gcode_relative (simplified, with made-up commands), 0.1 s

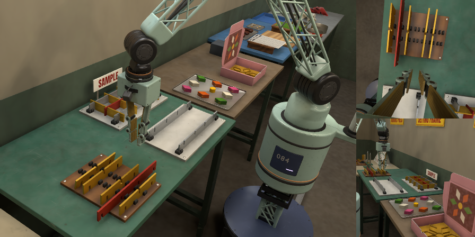R 639 -462 930, -3 1 -100, 0 -100 -1, 24. Base. Camera 1462 109 1635, -76 -39 -52, -51 85 12

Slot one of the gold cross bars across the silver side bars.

G91 G1 X23.1 Y-8.4 Z-0.2
